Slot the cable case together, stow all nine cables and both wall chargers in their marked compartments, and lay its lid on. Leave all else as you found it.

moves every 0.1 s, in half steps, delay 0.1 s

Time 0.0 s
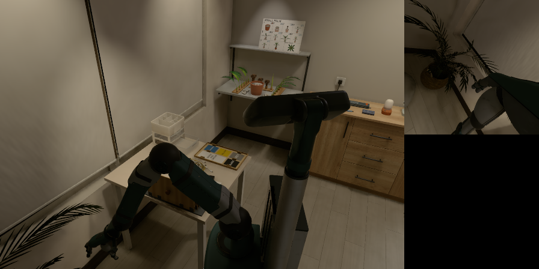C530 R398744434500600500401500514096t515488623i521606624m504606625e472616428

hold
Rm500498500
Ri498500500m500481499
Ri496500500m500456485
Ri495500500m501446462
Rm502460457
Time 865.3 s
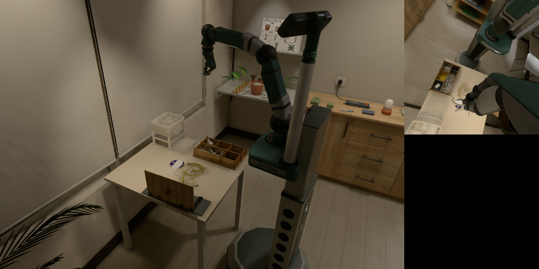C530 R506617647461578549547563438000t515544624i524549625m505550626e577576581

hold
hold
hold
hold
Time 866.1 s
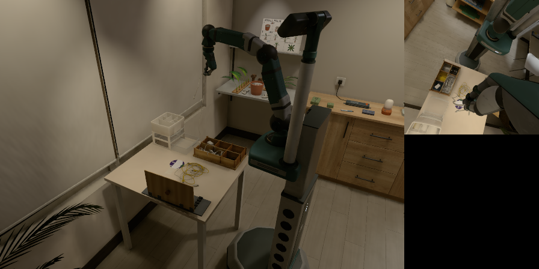C530 R508618647462578550547563438000t515544624i524549625m505550626e579575580

R534514506500506500500
R534514506500506500500
R533512503500506500500
R533512503500506500500
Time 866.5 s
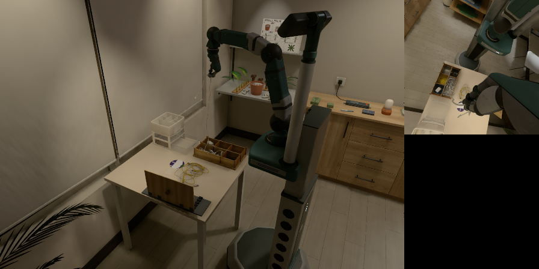C530 R515621648464578551544563436000t515544624i524549625m505550626e584574578

R532514505500506500500
R534514506500506500500
R535514504500506500500
R535514504500508500500
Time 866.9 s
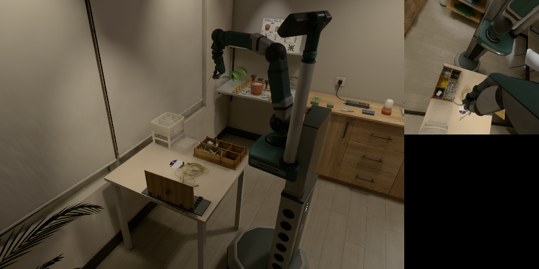C530 R521623649466578553541563434000t515544624i524549625m505550626e587573576

R532512505500508500500
R526512503498506499500
R520508502498504499500
R511504502
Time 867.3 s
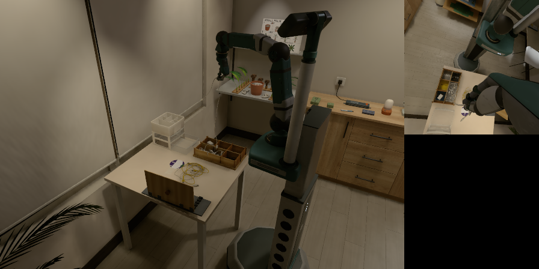C530 R528626650468578554538563432000t515544624i524549625m505550626e590572574

hold
R500500500500500500500
R500500500
hold
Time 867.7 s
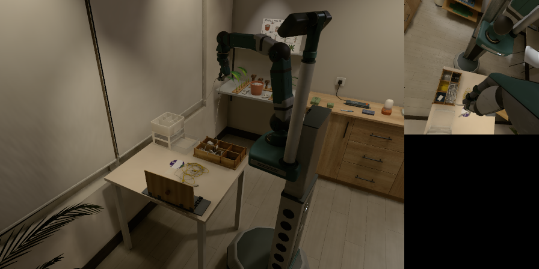C530 R528626650469578554538563432000t515544624i524549625m505550626e591572574

hold
hold
hold
hold
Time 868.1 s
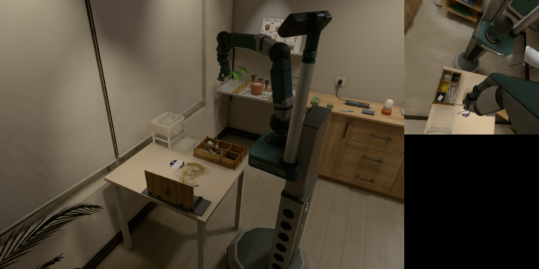C530 R528626650469578554538563432000t515544624i524549625m505550626e591572574

hold
hold
hold
hold
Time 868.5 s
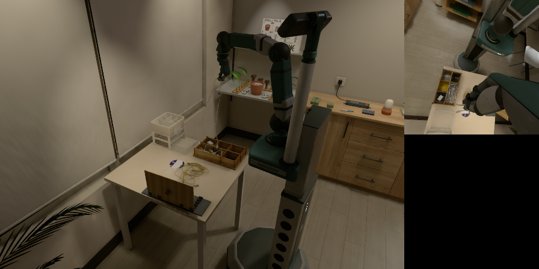C530 R528626650469578554538563432000t515544624i524549625m505550626e591572574

hold
hold
hold
hold
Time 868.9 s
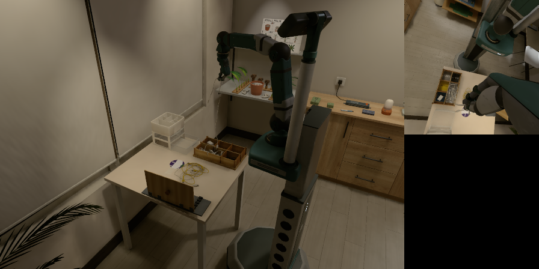C530 R528626650469578554538563432000t515544624i524549625m505550626e591572574

hold
R496522500498498499500
R490542497
R488554500497498498500
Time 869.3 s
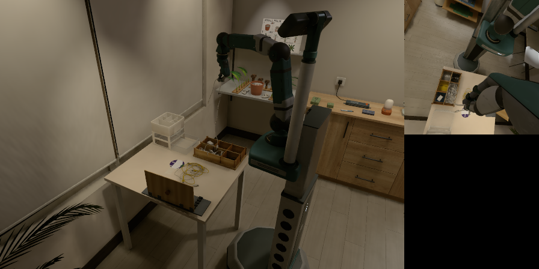C530 R527630650469578553539562432000t515544624i524549625m505550626e590572574

R488552505497500498500
R485552510498508499500
R481550512498516499500
R474546513498528499500
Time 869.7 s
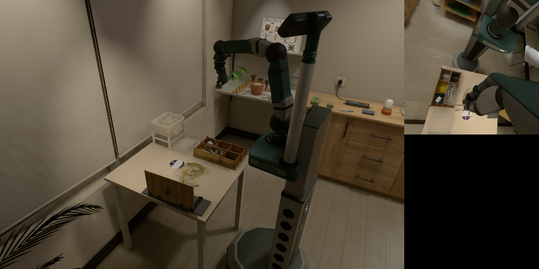C530 R525640651472580553537561430000t515544624i524549625m505550626e587573577

R468544511500536500500
R465544512500542500500
R465544512500544500500
R464542514500544500500
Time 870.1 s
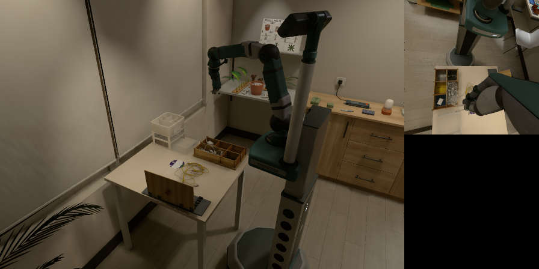C530 R519649654487580558518560422000t515544624i524549625m505550626e581575582

R464542514502542501500
R466542515502540501500
R468544516500538500500
R469542521500530500500
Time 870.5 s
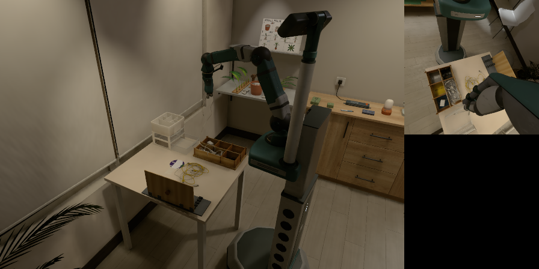C530 R512659657507580559491560420000t515544624i524549625m505550626e571581590

R472542525502524501500
R473542526502520501500
R475542527500518500500
R475540527500518500500
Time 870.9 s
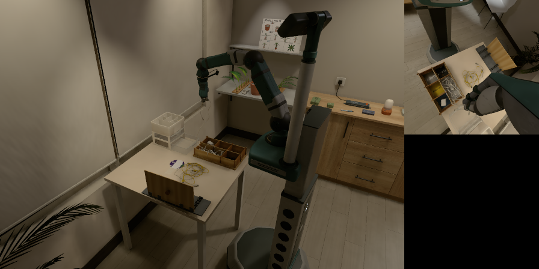C530 R507667662516580558480560423000t515544624i524549625m505550626e565586595

R475540527502518501500
R475542527502520501500
R475542527502520501500
R475544527500524500500
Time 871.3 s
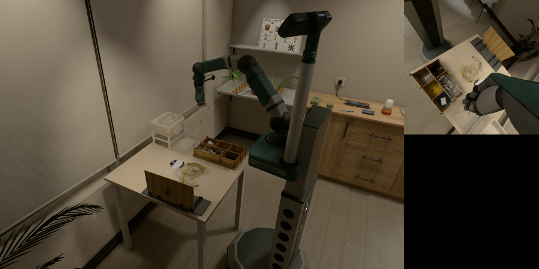C530 R502676668524580555468560427000t515544624i524549625m505550626e557595603

R479544525500534500500
R488548516502556501500
R500552507502578501500
R507552504502592501500
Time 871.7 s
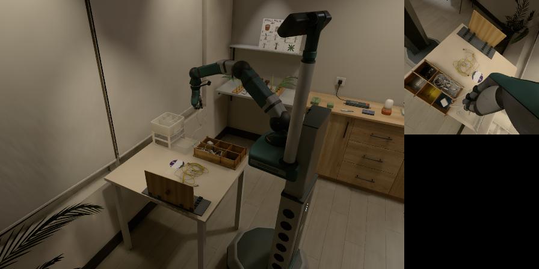C530 R500686671543580542443560444000t515544624i524549625m505550626e553603608

R511552504502596501500
R511552504502596501500
R514552504500596500500
R514548504500598500500
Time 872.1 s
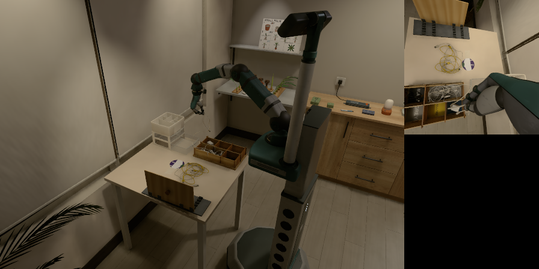C530 R502696670559580510421560486000t515544624i524549625m505550626e552607612

R512546503500598500500
R510546503502598501500
R510544503502596501500
R511542502502598501500
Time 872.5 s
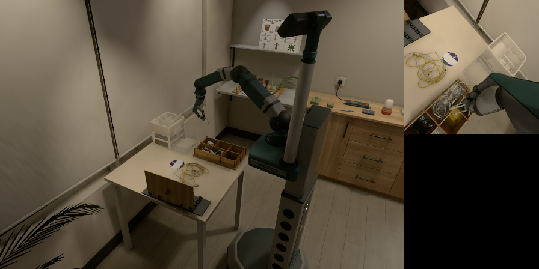C530 R504707669549580465435560546000t515544624i524549625m505550626e553611617

R511538502500592500500
R507524500500560500500
R503510499
hold
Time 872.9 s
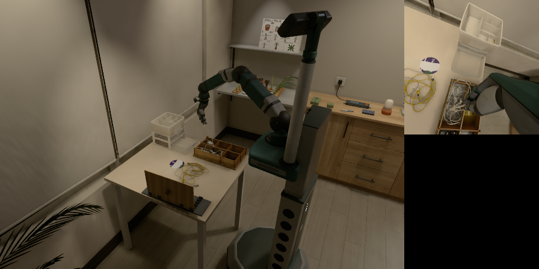C530 R505712669530580448460560569000t515544624i524549625m505550626e554612618

hold
hold
hold
hold
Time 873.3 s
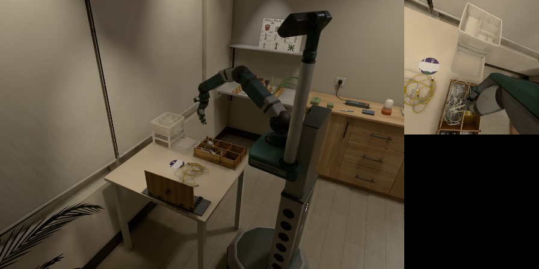C530 R505712669530580448460560569000t515544624i524549625m505550626e554611618

hold
hold
hold
hold
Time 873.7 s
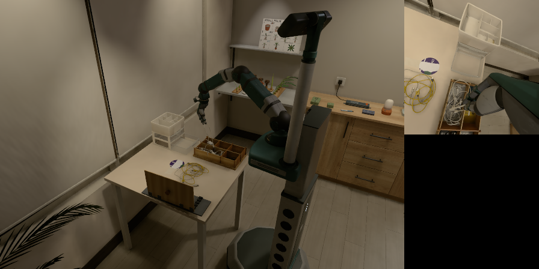C530 R505712669530580448460560569000t515544624i524549625m505550626e554611618

hold
hold
hold
hold
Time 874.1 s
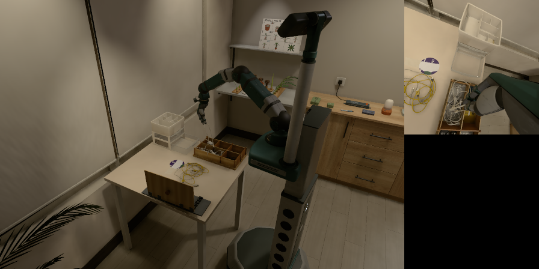C530 R505712669530580448460560569000t515544624i524549625m505550626e554611618

hold
R498482496
R496464491500502500500
R494454490
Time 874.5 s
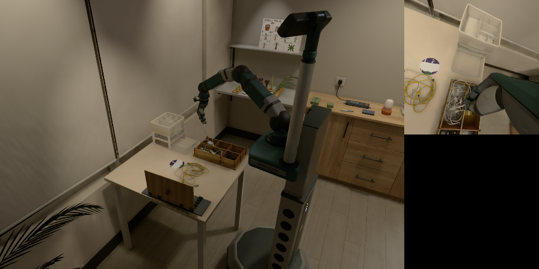C530 R505710668530580448460560569000t515544624i524549625m505550626e555611617

R495458488500506500500
R505466491500528500500
R517478491500552500500
R526494494500572500500
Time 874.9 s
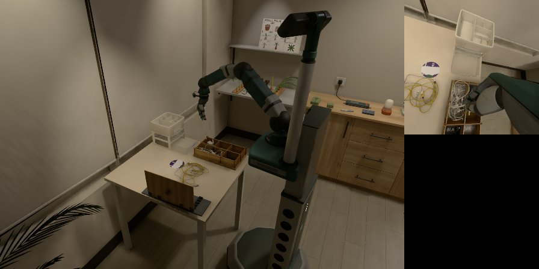C530 R505702666523580445470560574000t515544624i524549625m505550626e556605614

R533510496500584500500
R535520495498588499500
R535518495500582500500
R521510496500552500500
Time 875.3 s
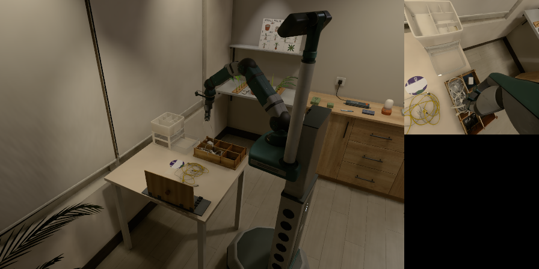C530 R511705665484580442521560577000t515544624i524548625m505550626e563599612

R508504498500522500500
hold
hold
hold
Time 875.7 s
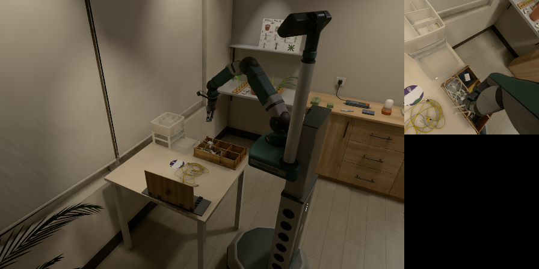C530 R511705664478580444528560575000t515544624i524548625m505550626e563598612

hold
hold
hold
hold
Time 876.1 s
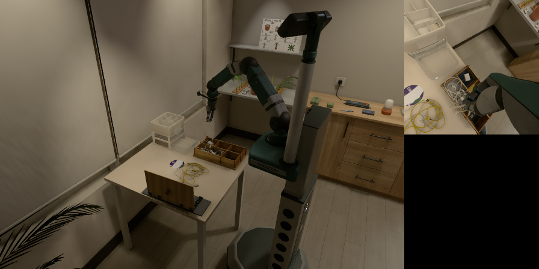C530 R511705664479580444528560575000t515544624i524548625m505550626e563598612

hold
R502504501500502500500
R508522498500518500500
R514544496500536500500
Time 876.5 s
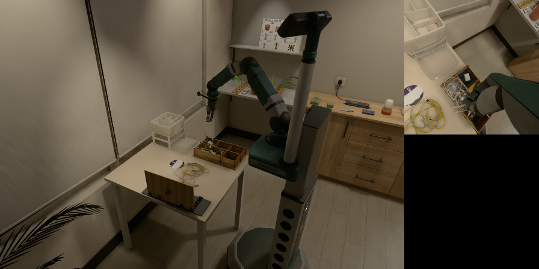C530 R512707664476580445532560573000t515544624i524548625m505550626e563598612

R519554495500546500500
R522556494500550500500
R528552488500552500500
R532548484500554500500
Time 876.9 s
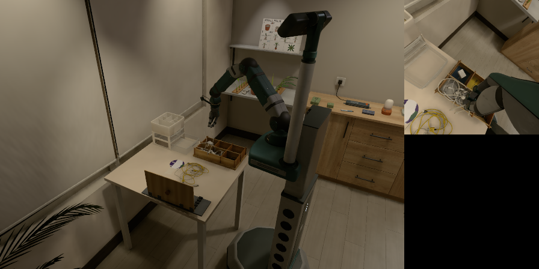C530 R515717664461580454552560561000t514544624i524548625m505550626e563599613

R535546483500556500500
R533546482500558500500
R528550484500560500500
R518552485500562500500
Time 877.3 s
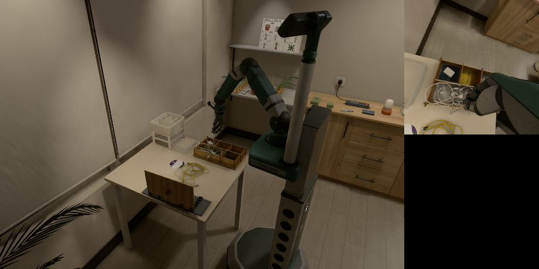C530 R521726661446580474572560535000t514544624i524548625m505550626e564600614

R503554488500562500500
R491554492500560500500
R485556494500560500500
R483556493498560499500
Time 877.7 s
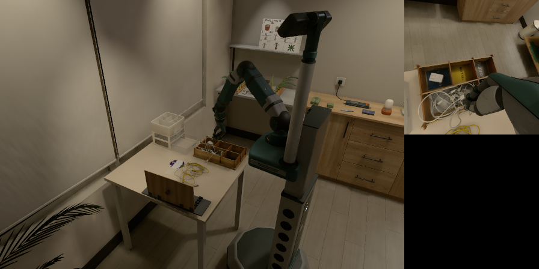C530 R521739660440580502580560497000t514544624i524548625m505550626e559606617

R484556495496556495500
R488554497490550490500
R493554500483544481500
R495554501479538476500
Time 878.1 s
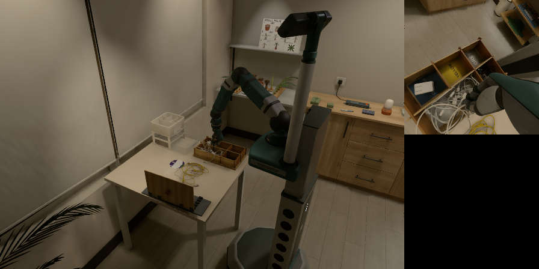C530 R519749660448583517577555468000t514544624i524548625m505550626e554614619

R498556503477532473500
R501556505474526469500
R506554506472520468500
R509552505473516471500
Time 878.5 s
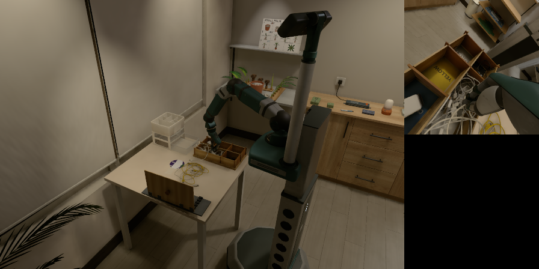C530 R520763660472596509576527442000t514544624i524548625m505550626e547637625

R507534504483510481500
hold
R500500500
hold
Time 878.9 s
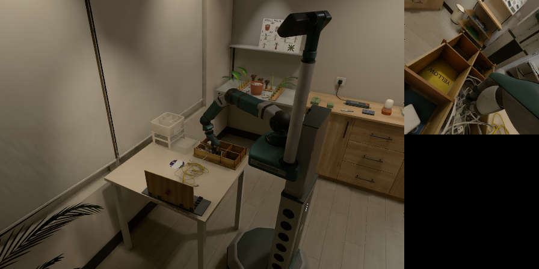C530 R521767661481598503575516436000t514544624i524548625m505550626e547647627

hold
hold
hold
hold
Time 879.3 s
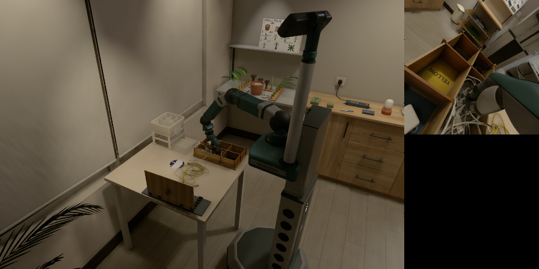C530 R521767661481598503576516437000t514544624i524548625m505550626e547647627

hold
hold
hold
hold
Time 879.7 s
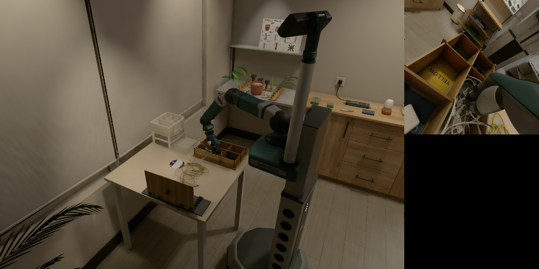C530 R521767661481598503576517437000t514544624i524548625m505550626e547647627

hold
hold
hold
R497496501t503516493i498494497m501492495
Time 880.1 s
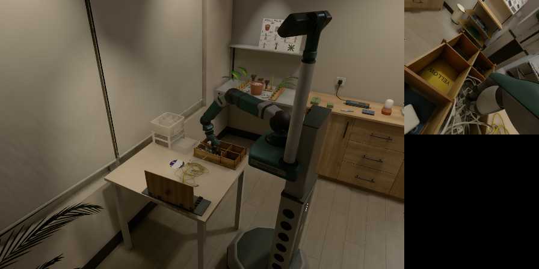C530 R521767661481598503576517437000t514544624i524548625m505550626e547647627

R497494501t502505497i499502500m501500498
R496492502t501489500i500512501m501511499
R496492502t500482501i500515501m500515500
R494492506t500478502i502517500m500514500
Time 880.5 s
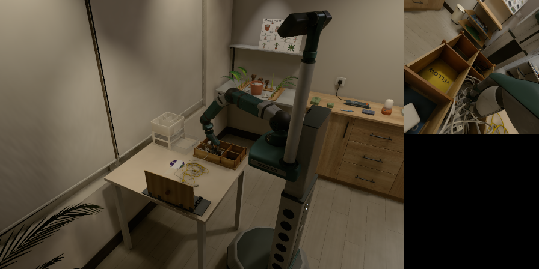C530 R520765661481598503576517437006t515538623i524558625m506559625e547646627

R494490506t500486501i500511500m500510501
R494488506t500496500i499504500m500503500
R495486504
R496480502t500501500i500499500
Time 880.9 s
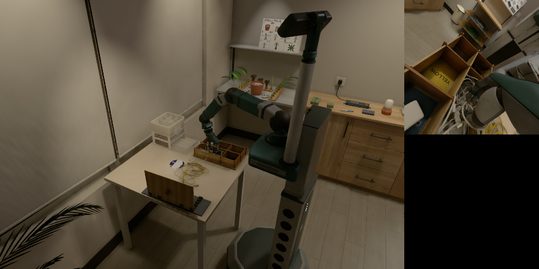C530 R519763662481598503576517437027t515525624i524568625m506568625e547646626

R496474502500498500500t500501500
R496468502
R496466502
R494476506
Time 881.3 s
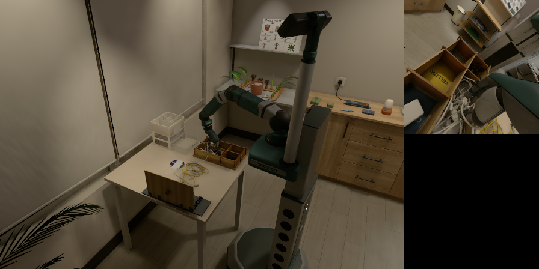C530 R518758663481598503576517437026t515526624i524567625m506568625e547643626

R495490509
hold
R499500502
R500500500500500500500
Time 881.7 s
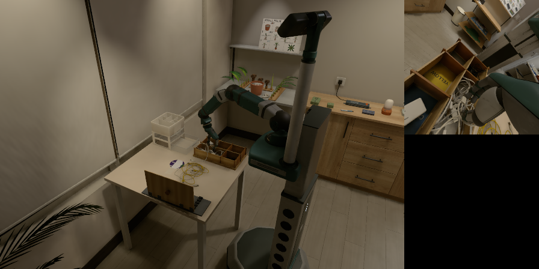C530 R517756664481598502576517437026t515526624i524567625m506568625e547641626

hold
R500500500
hold
hold
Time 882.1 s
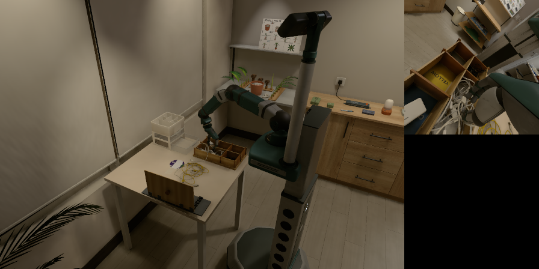C530 R517756664481598502576517437026t515526624i524567625m506568625e547641626

R500460500
R502424501499496502500
R507410504497480512500
R517426507493458524500
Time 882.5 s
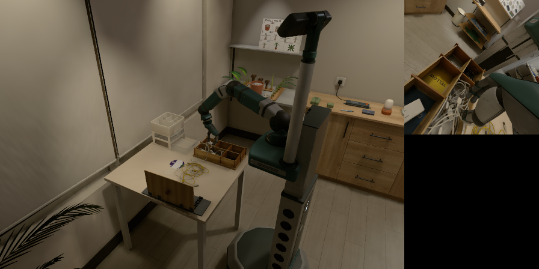C530 R518746664479598502577518439026t515526624i524567625m506567625e548635625

R522450513491436536500
R527474518491418543500
R527490518494408545500
R524494519498406543500
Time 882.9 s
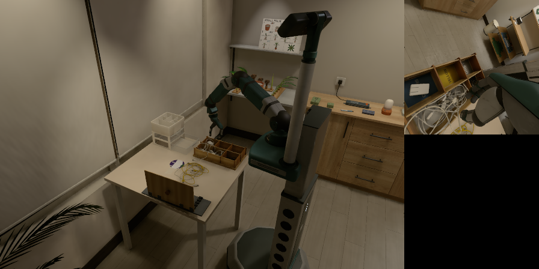C530 R522737666456587476590542486026t515526624i524567625m506567625e557619625

R520494517501404538500
R519494516503402534500
R517496515505400531500
R516494516510400527500
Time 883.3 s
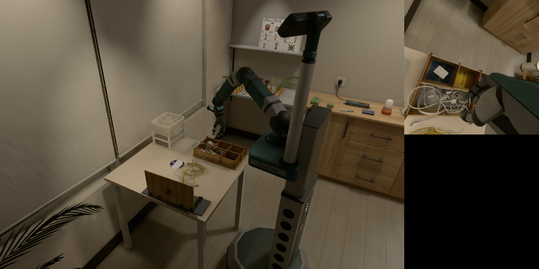C530 R526735669462577448565562544026t515526624i524567625m506567625e563615626

R515494514512400523500
R514492513514398520500
R513492510516398516500
R513492510518398513500
